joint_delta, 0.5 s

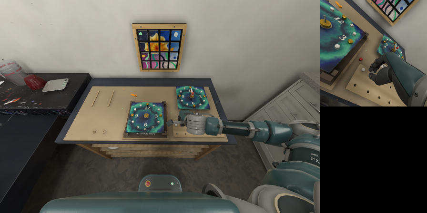R joints 59 58 -93 132 20 -74 86, 419 -128 865, 0 1 -100, 100 0 0, 3, tips 16 37 123, 24 53 125, 6 58 125, -10 41 56, -22 41 51. Torso joints 730. Base. Head 0 54. Camera 125 -5 1442, 59 0 -81, 0 -100 0

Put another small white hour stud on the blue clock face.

R515260520490528280574497t500509497i499497498m500494497r500502499l500500499 T499 B500500500 E500500
